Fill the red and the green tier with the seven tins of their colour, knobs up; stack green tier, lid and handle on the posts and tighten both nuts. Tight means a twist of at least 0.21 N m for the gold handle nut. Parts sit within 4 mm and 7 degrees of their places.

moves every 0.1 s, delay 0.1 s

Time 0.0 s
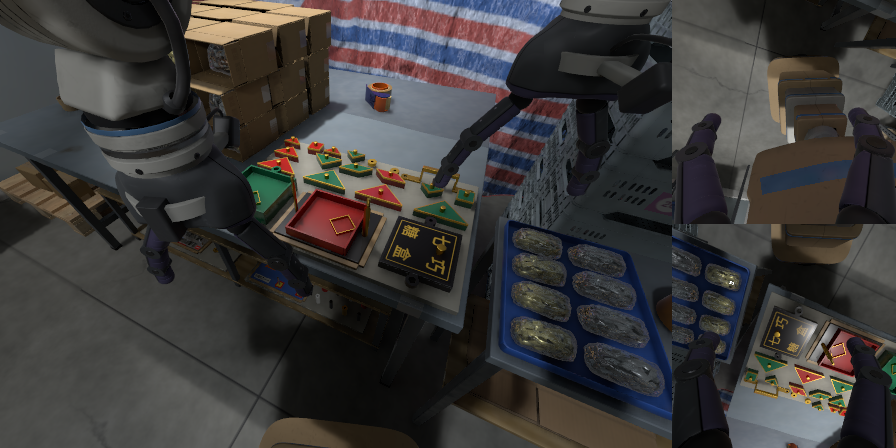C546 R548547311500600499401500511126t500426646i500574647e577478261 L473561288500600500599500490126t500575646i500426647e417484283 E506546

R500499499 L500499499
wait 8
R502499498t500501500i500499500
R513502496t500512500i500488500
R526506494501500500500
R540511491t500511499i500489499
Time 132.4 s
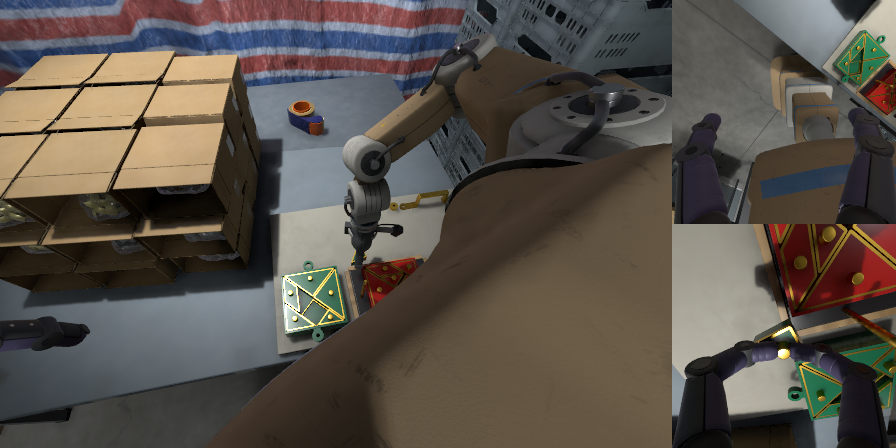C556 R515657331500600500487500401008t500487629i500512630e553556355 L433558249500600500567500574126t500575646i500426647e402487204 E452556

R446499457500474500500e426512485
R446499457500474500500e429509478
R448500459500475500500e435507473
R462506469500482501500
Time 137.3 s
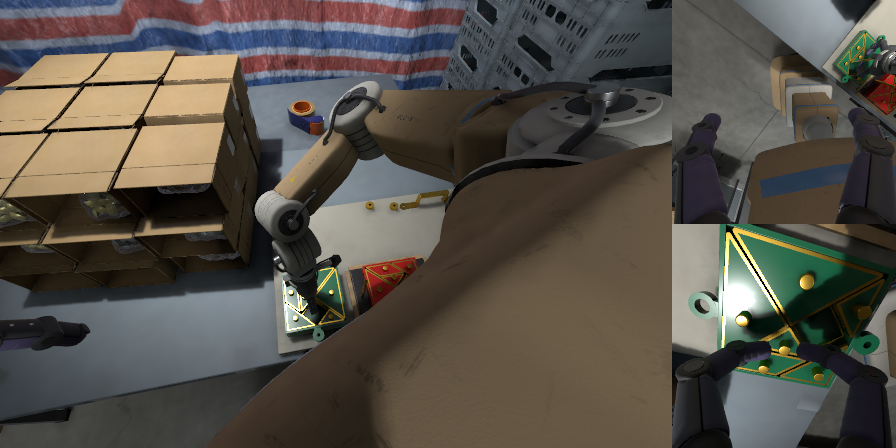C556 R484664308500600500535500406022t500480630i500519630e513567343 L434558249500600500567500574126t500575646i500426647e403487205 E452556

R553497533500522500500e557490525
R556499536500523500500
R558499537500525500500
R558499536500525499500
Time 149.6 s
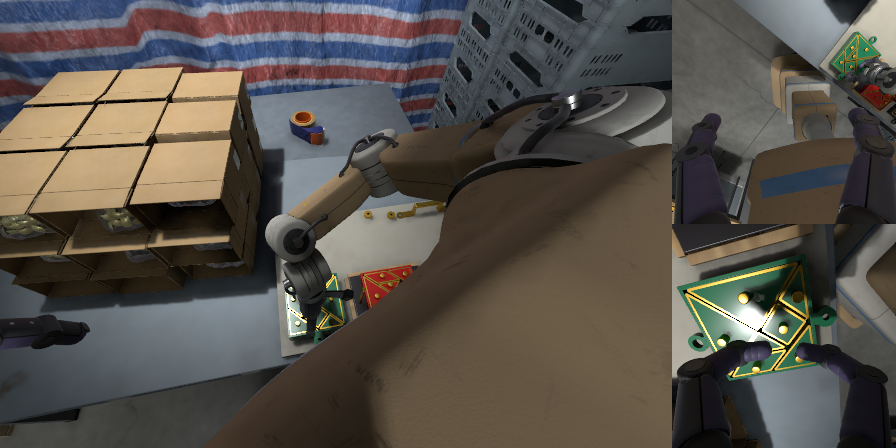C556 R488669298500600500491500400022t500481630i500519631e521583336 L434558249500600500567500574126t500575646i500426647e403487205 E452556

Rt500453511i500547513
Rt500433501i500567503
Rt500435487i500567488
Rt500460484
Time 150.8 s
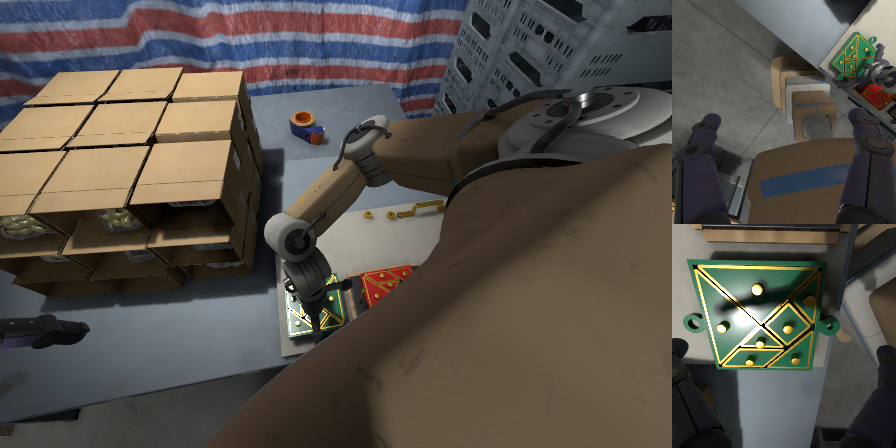C556 R487669300500600501523501403126t500404630i500596632e517578338 L434558249500600500567500574126t500575646i500426647e403487205 E452556

R499499508500448500500t500502502i500496503
R499499508500448500500t500505504i500491506
R500500508500447500500t500501500i500500499
R499500508500447500500t500499499
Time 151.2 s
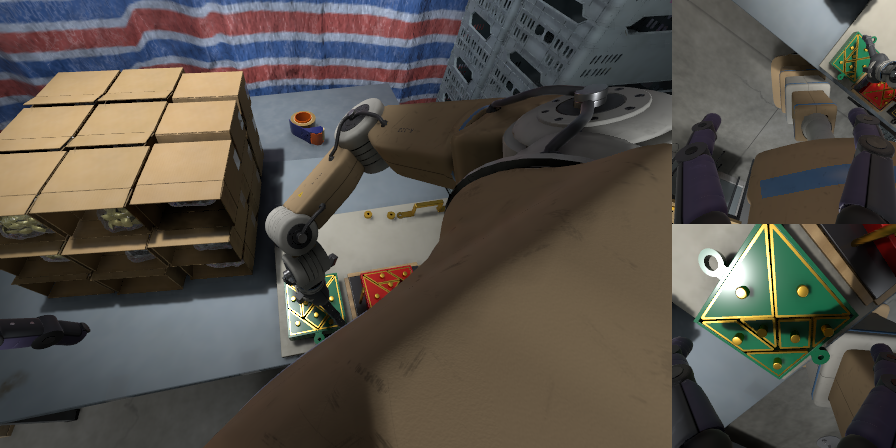C556 R487669304499600500583500445126t500407633i500591636e515573341 L434558249500600500567500574126t500575646i500426647e403487205 E452556

R499501507500451500500
R500502506500457500500
R500505504501470500500i500502499
R500505502501484500500
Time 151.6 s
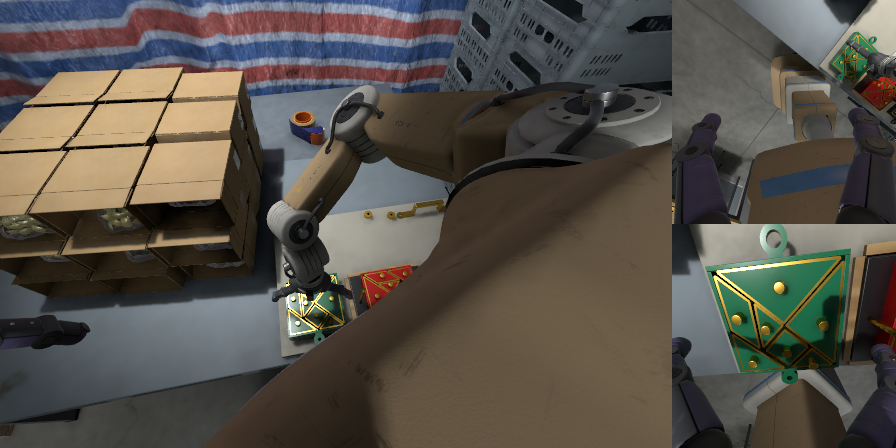C556 R486671307500600499600500508126t500405632i500593634e513569342 L434558249500600500567500574126t500575646i500426647e403487205 E452556

R500503501500493500500
hold
hold
R501498499
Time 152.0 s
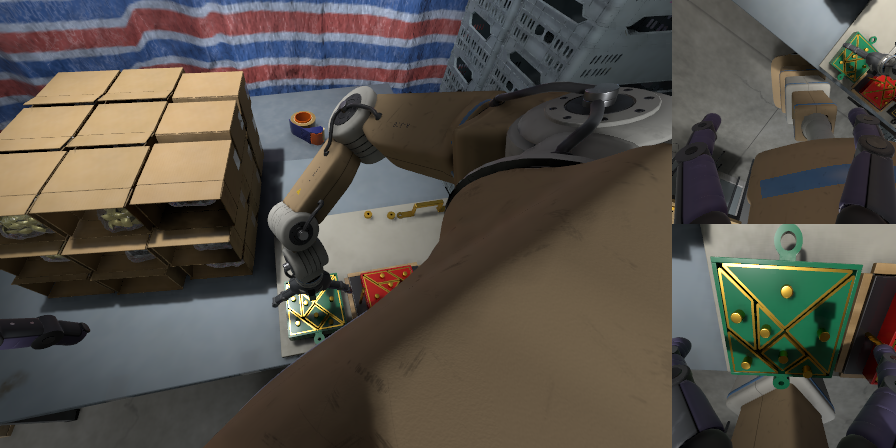C556 R486672307500600500598500518126t500405632i500595633e512569342 L434558249500600500567500574126t500575646i500426647e403487205 E452556

R501500499
R501506499
R501512498
R500516498
R500518499
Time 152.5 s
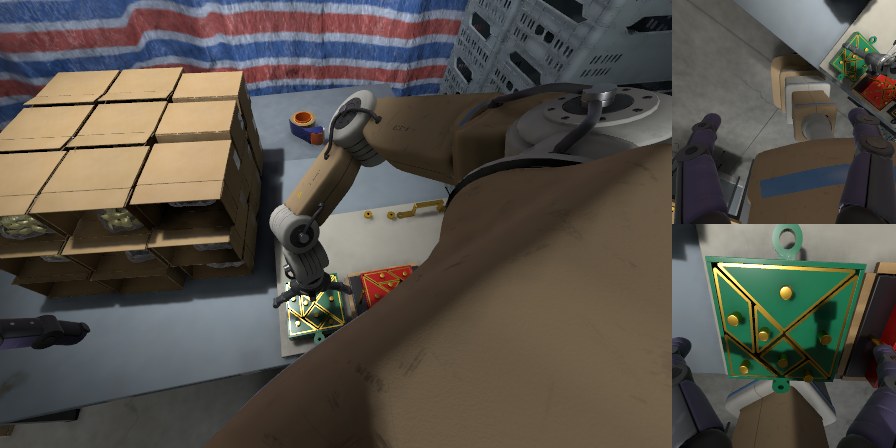C556 R486675307500600500598500518126t500405632i500595633e513570341 L434558249500600500567500574126t500575646i500426647e403487205 E452556

R500514499
R501511500
R501508500
R501505499t500504504i500495504
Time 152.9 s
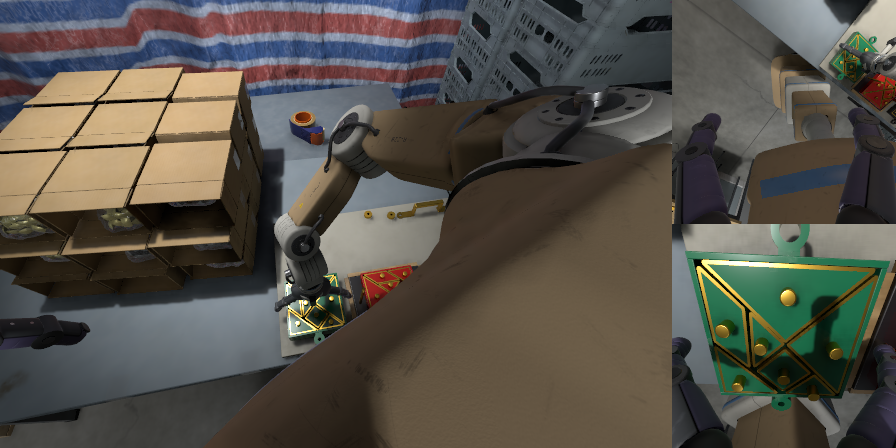C556 R486682307500600500598500518126t500405632i500595633e513574339 L434558249500600500567500574126t500575646i500426647e403487205 E452556

R501502499
Rt500505504i500495503
Rt500506504i500498501
Rt500506504i500492505
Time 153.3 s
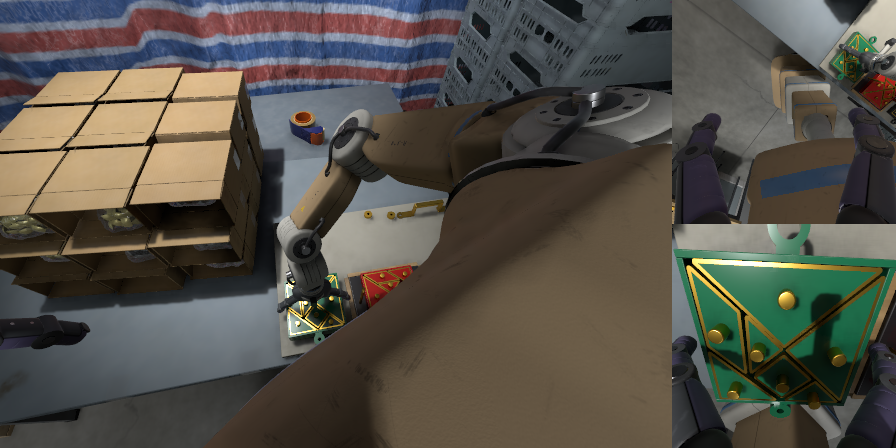C556 R486684307500600500598500518126t500409635i500590637e513575338 L434558249500600500567500574126t500575646i500426647e403487205 E452556

Ri500494504
Rt500504503
Rt500504503i500495503
Rt500501501i500496502
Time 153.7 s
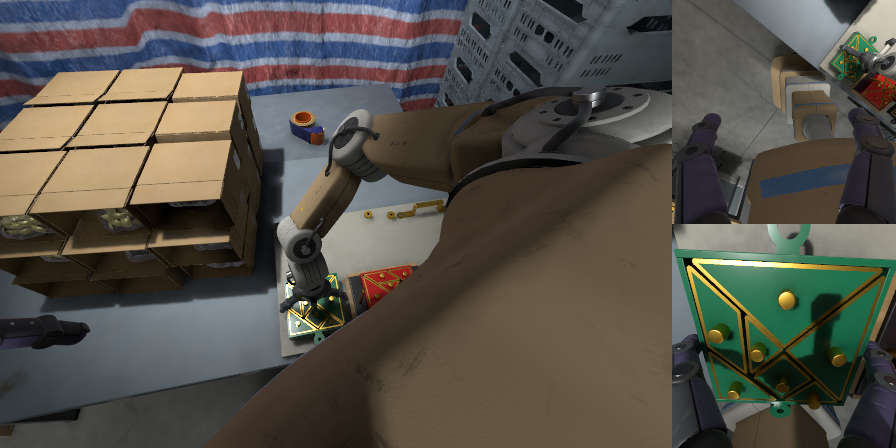C556 R486683307500600500598500518126t500415640i500585640e513575338 L434558249500600500567500574126t500575646i500426647e403487205 E452556

Rt500510504i500481507
Rt500520507i500466510
Rt500525509i500459510
R500494499
R500482499t500524508i500460509
R500466499t500525508i500461509
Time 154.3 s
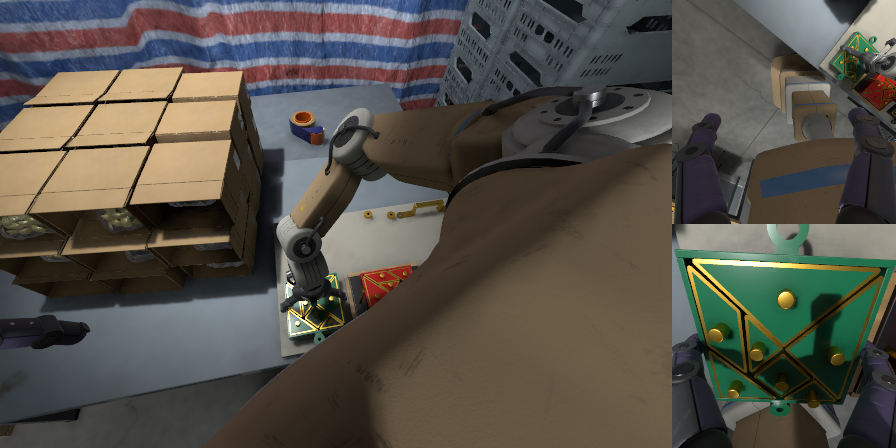C556 R486682307500600499598500518126t500417640i500580642e513575338 L434558249500600500567500574126t500575646i500426647e403487205 E452556

R501453499
R501447499500505500500
R504451501500515499500
R508456502500522499500
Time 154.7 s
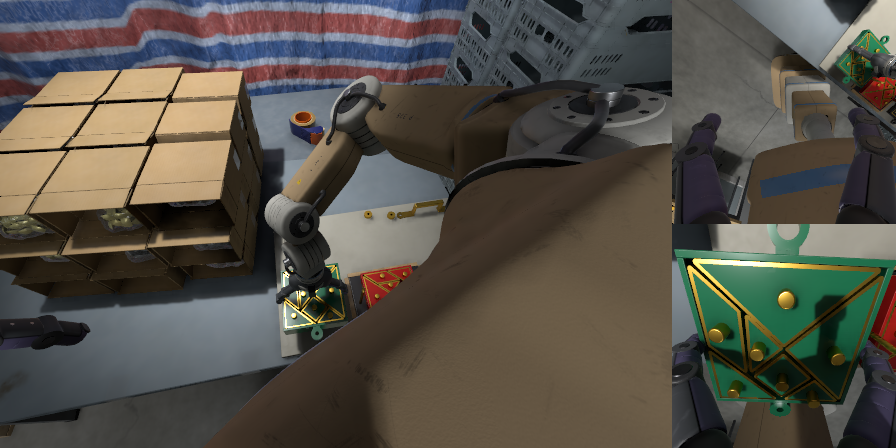C556 R487664307499600500599501512126t500417640i500580642e513566344 L434558249500600500567500574126t500575646i500426647e403487204 E452556

R513464504500523499500
R519475506500521499500
R525484508500520500500
R532491511500522500500
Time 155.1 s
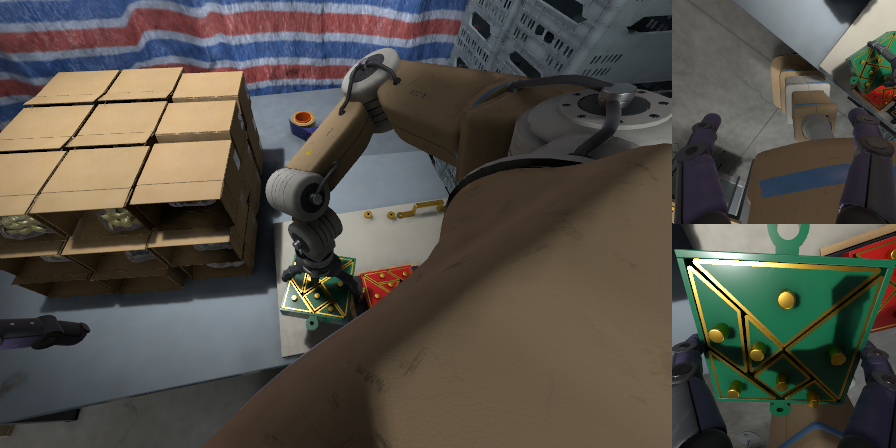C556 R492652309499600500599501484126t500417640i500580642e518559349 L434558249500600500567500574126t500575646i500426647e403487204 E452556

R541495514500527499500
R549497516500533499500
R553498517500535500500e561493509
R553498515500535500500e566491505
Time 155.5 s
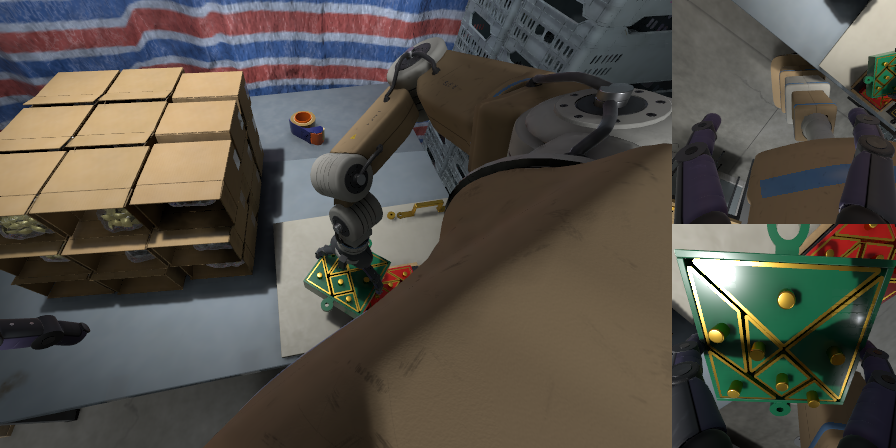C556 R511650316499600500581501441126t500417640i500580642e535557354 L434558249500600500567500574126t500575646i500426647e403487204 E452556

R550498510500533500500e563490499
R544498504500529499500
R536497495500524499500
R528499488500520500500
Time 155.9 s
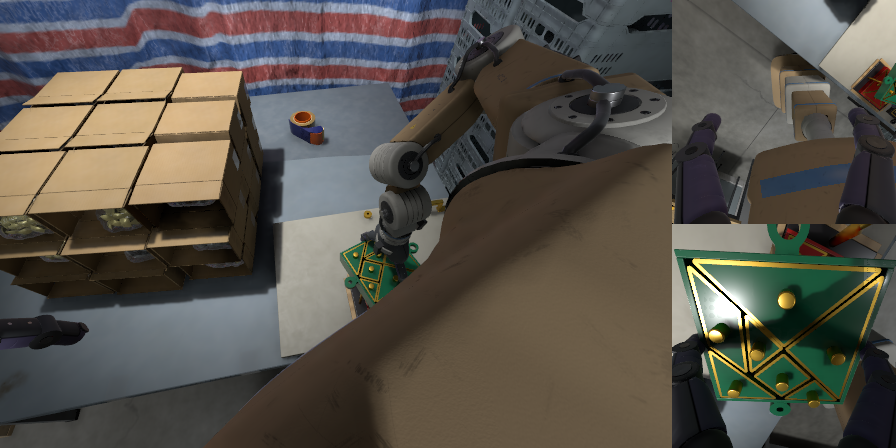C556 R530650320500600501545501411126t500417640i500580642e561554354 L433557249500600500567500574126t500575646i500426647e402487204 E452556

R523504483500519500500
R518511483499517500500
R510517489499511500500
R505517495500506500500
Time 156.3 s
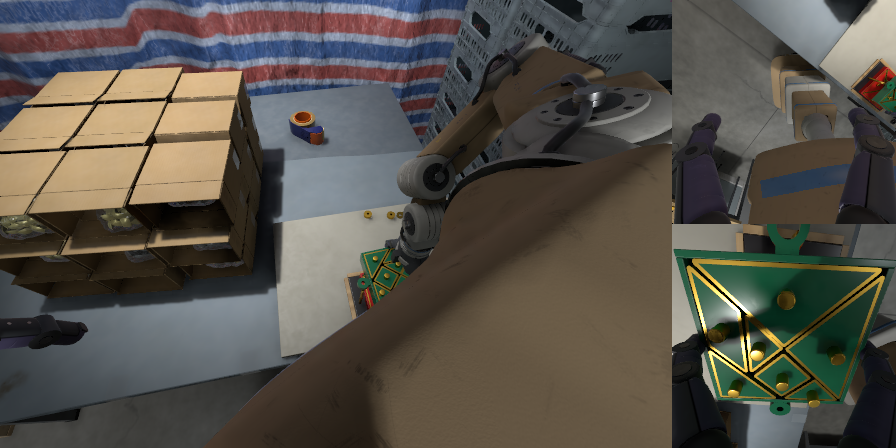C556 R539654314500600500520500402126t500417640i500580642e571555351 L433557249500600500567500574126t500575646i500426647e402487204 E452556

R501509498 L500499498
hold
hold
hold
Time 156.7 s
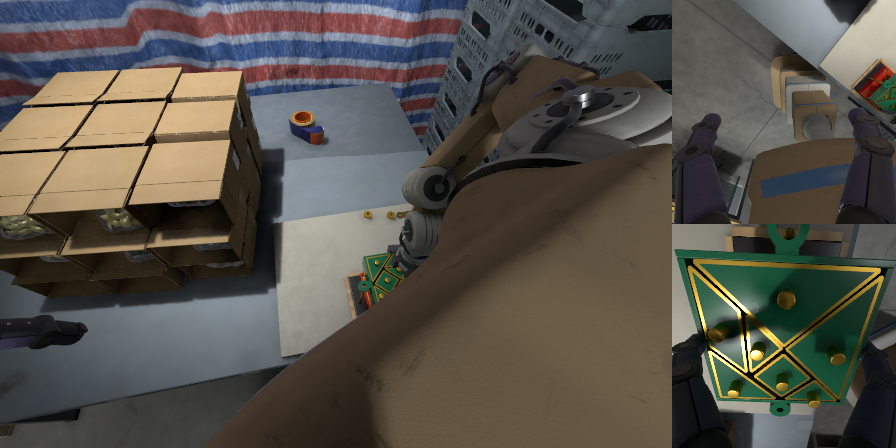C556 R540658313500600500517500402126t500417640i500580642e571558350 L433557249500600500567500574126t500575646i500426647e402487204 E452556

hold
hold
R500497498
hold
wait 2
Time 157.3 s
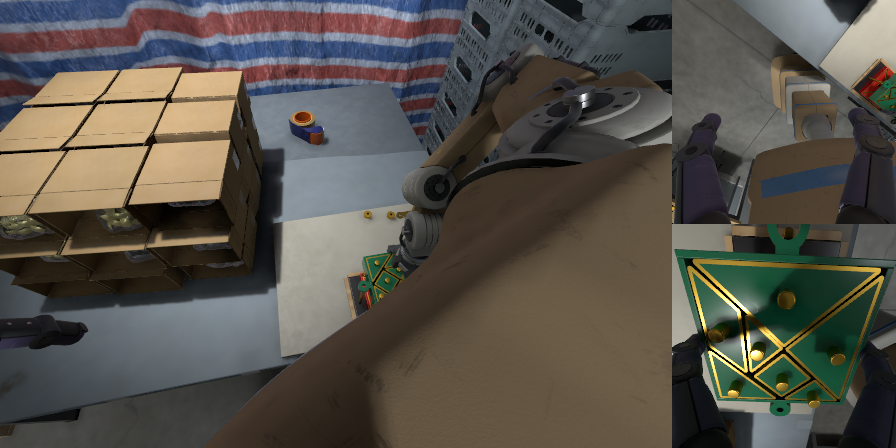C556 R540658313500600500517500402126t500417640i500580642e571558350 L433557249500600500567500574126t500575646i500426647e402487204 E452556

R500498499
R500499499
R500501498
R500502498
R500503499
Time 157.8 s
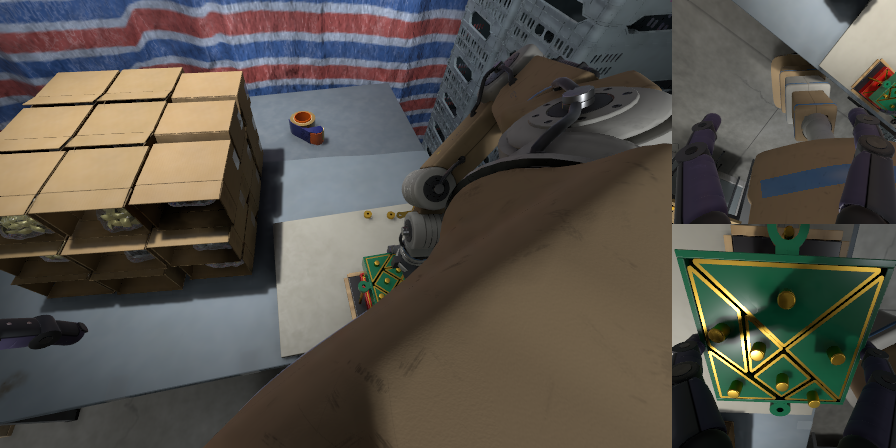C556 R540659313500600500517500402126t500417640i500580642e571558350 L433557249500600500567500574126t500575646i500426647e402487204 E452556

R500503499
R500502498
R500502498i500462509
R500503499
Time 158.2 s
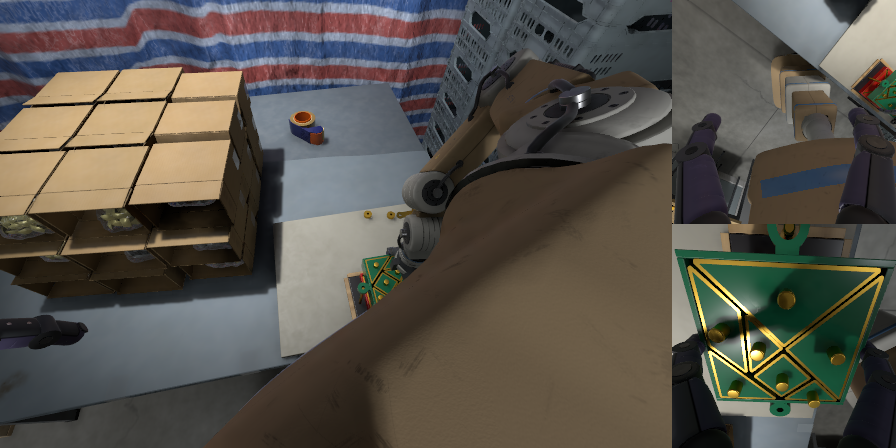C556 R539661313500600500517500402126t500417640i500580642e571559350 L433557249500600500567500574126t500575646i500426647e402487204 E452556

R500503499
R501502499
R500502499
R500503499
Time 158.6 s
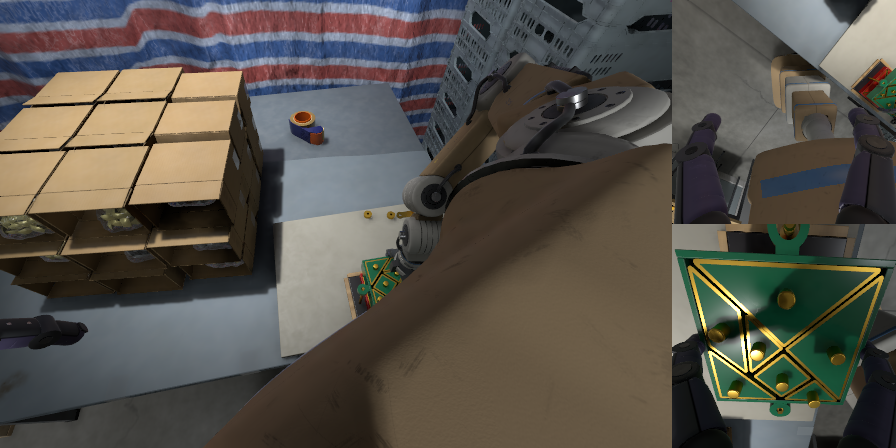C556 R540663313500600500518500402126t500417640i500580642e571561349 L433557249500600500567500574126t500575646i500426647e402487204 E452556

R500503498
R500502498
R501502499
R501503499
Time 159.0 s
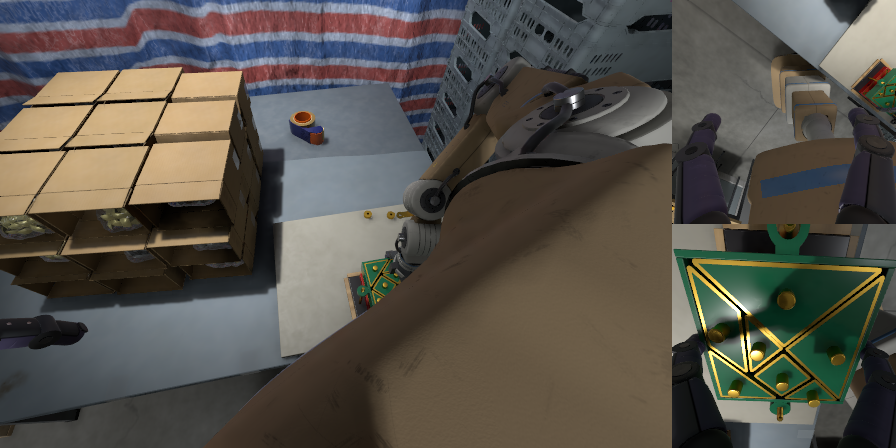C556 R539666313500600500518500402126t500417640i500580642e570562349 L433557249500600500567500574126t500575646i500426647e402487204 E452556

R500503499
R500502499
R500502499
R500503499
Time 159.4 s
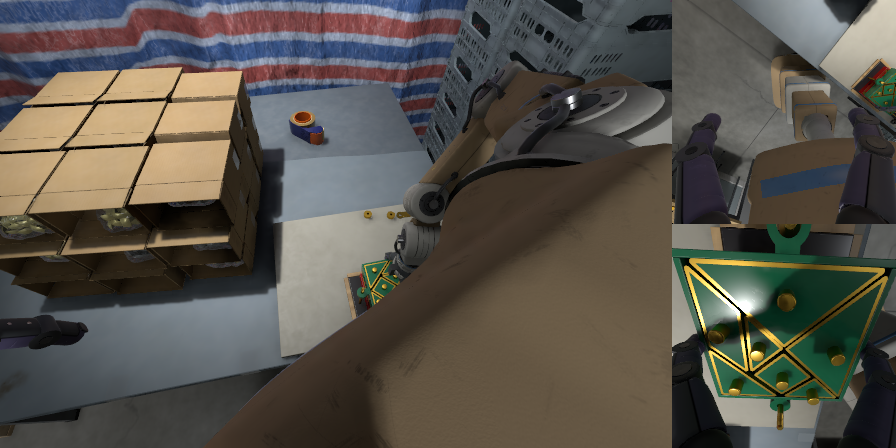C556 R539668313500600500517500402126t500417640i500581642e570563349 L433557249500600500567500574126t500575646i500426647e402487204 E452556

R500503499
R500503499
R500503498
R500502498
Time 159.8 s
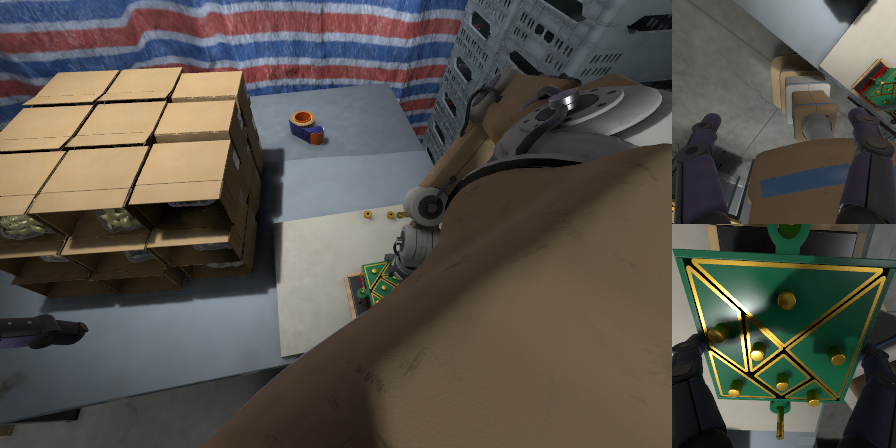C556 R540670313500600500517500402126t500417641i500581642e569564348 L433557249500600500567500574126t500575646i500426647e402487204 E452556

R500502499
R500503499
R500503499
hold
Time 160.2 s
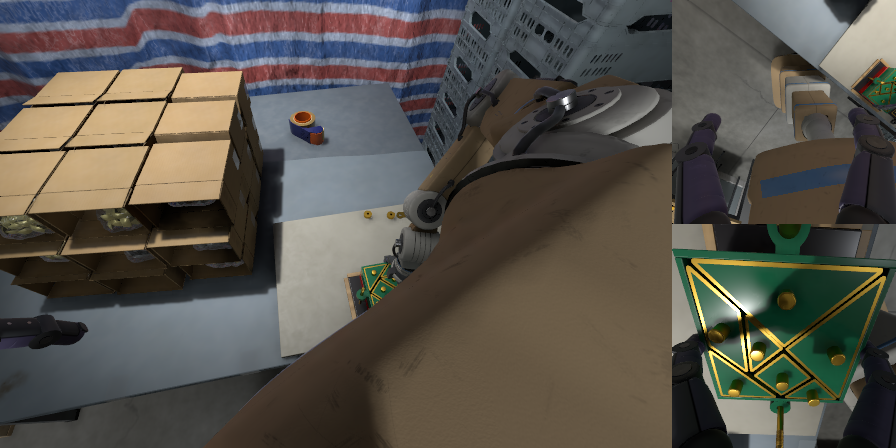C556 R539672313500600500517500402126t500417640i500581642e568566348 L433557249500600500567500574126t500575646i500426647e402487204 E452556

hold
R500499499t500522508i500468509
Rt500509504i500487505
Rt500499500i500501500
Rt500497498i500502498
Rt500496497i500504497
Rt500491493i500509494
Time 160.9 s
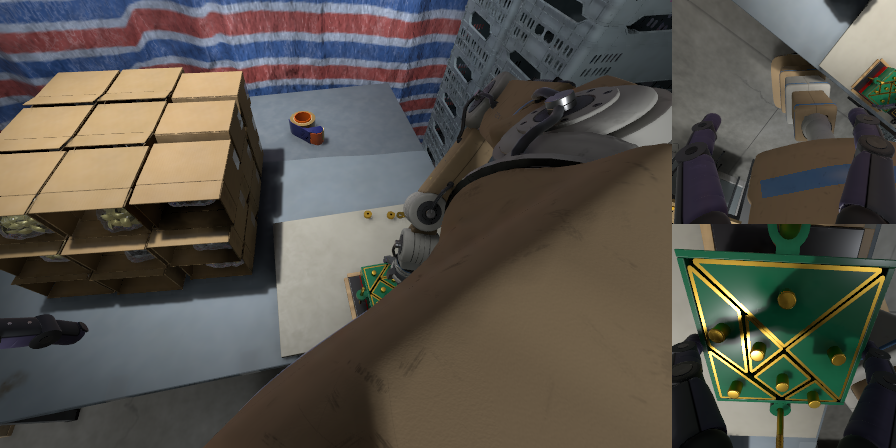C556 R539674313500600500517500402126t500415640i500583640e568566348 L433557249500600500567500574126t500575646i500426647e402487204 E452556

Ri500511493
Rt500495497i500506496
Rt500498498i500504498
R501491499t500499499
